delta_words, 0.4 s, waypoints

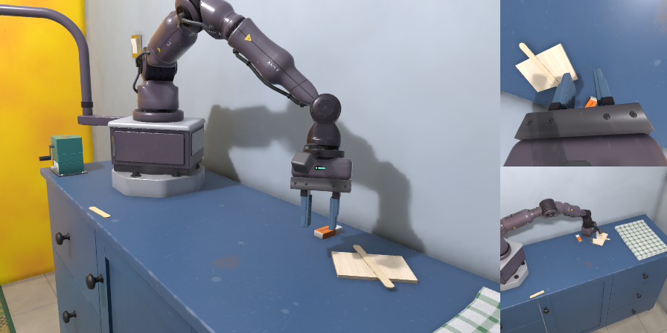R 124 230 590, -1 97 -22, -96 5 29, 32. Camera 1098, 1 23 97, 100 -4 0

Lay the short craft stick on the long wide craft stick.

R left 105 up 11 away 36 tipaway 5 cw 27 tipright 1
